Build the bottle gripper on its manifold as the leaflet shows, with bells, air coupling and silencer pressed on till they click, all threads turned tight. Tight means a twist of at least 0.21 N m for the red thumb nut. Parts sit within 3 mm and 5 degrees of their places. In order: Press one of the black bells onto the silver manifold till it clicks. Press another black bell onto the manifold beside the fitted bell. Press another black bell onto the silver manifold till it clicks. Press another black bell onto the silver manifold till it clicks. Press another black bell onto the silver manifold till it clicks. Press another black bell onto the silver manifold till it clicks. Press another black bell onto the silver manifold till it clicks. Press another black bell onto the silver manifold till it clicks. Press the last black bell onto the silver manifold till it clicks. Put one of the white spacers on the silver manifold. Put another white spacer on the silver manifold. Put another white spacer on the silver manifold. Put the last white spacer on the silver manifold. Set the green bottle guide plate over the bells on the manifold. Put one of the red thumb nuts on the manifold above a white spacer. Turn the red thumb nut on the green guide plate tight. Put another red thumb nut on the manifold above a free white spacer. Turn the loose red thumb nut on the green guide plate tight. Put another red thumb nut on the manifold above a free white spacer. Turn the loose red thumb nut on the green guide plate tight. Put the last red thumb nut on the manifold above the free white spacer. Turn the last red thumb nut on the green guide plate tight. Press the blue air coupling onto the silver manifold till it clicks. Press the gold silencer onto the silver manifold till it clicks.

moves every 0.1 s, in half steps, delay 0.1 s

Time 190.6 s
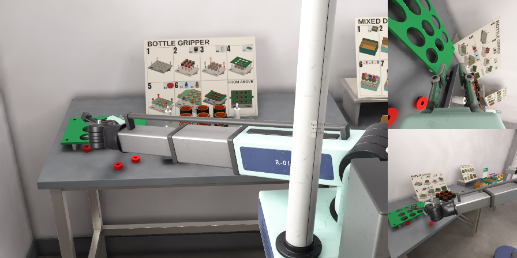C529 R435707632517531594537410523028e448683567

R432536474519488446500
R453546483516490457500
R474540488509494474500
hold
hold
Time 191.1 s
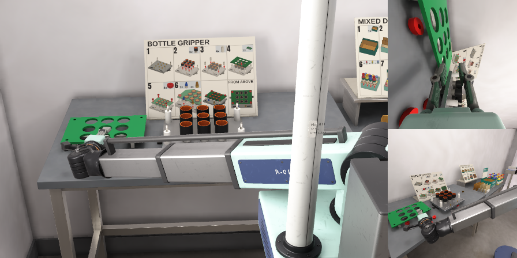C529 R423715628517514598503401514028e435699560

R500502500
R498502501500500500500
hold
R500500500
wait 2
R501518504
R502536511
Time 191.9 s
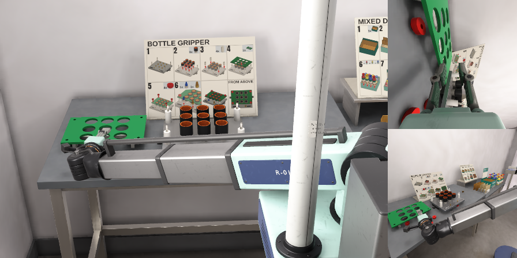C529 R423715628517514598503401514028e434700560

R503550519
R503548524
R504536529
R505522533
R505510536
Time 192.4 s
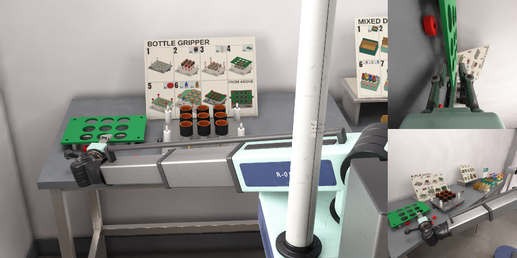C529 R424724632517514598503401514028e434708564

R506506534
R504502526
hold
hold
R500500500
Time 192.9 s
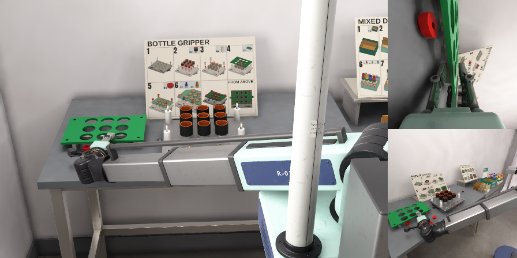C529 R425725638517514598503401514028e435709570

R500500500500500500472
hold
hold
hold
hold
hold
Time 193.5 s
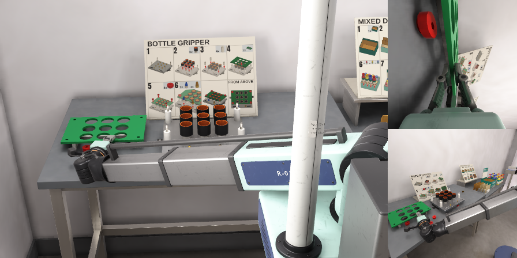C529 R425725638517514598502401513009e435709570

R500496500503500500500
R500486500511500498500
R500476500519500497500
R500470497524500497500
R500460497521500497500
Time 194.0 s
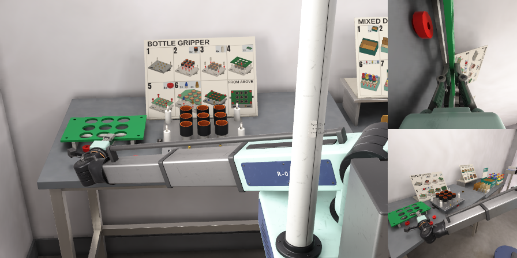C529 R425723638517507598501400507008e435711569

R502446499
R503428500
R507402499504500502500
R523396496504500502500
R547410493
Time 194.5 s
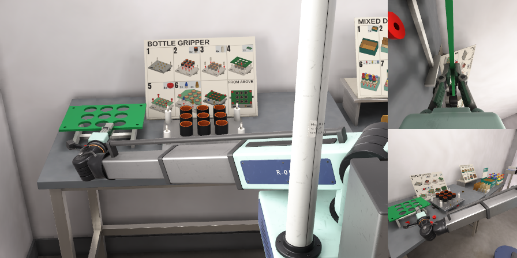C529 R425711638517499599499400499008e436704569

R572436491
R593462488
R609478485
R622492484
R630498485
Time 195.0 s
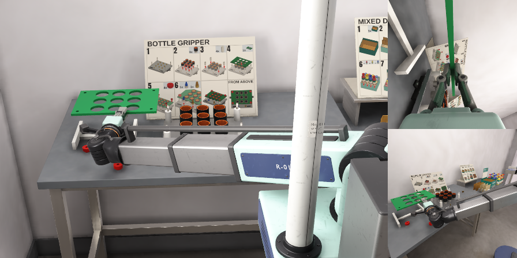C529 R440698636516498599499400498008e451692566

R632500483504502502500
R633500482
R633500482
R633500482
R633500482
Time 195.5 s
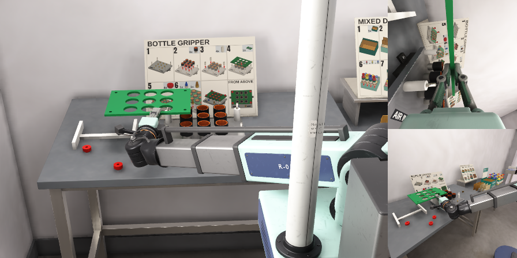C529 R468698632517497599500400497008e477692561

R633502482
R630500482
R623500483
R612502485
R590516488
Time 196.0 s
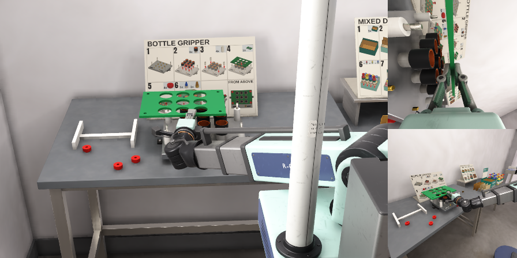C529 R497698628517497599500400497008e504691555

R569536490
R546542495
R524530497
hold
hold
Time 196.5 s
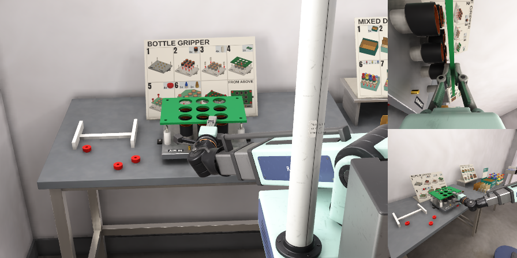C529 R511704626517497599500400497008e516696553

hold
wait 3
R500504500503498500500
R500508500503496500500
R500512500
R500514500
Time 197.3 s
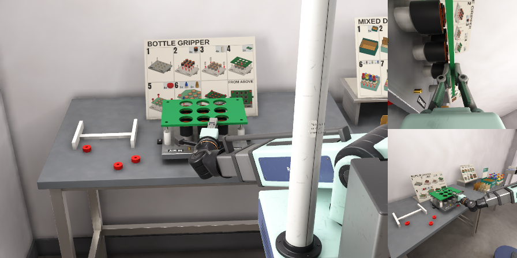C529 R511706626516497599500400497008e517697553

R499514498
R500514500
hold
hold
hold
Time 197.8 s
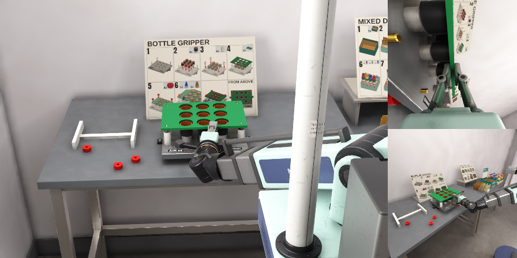C529 R511708626515497599500400497008e517699553

hold
R499504498
R499512498
R499516498
R500516500
R500512500
hold
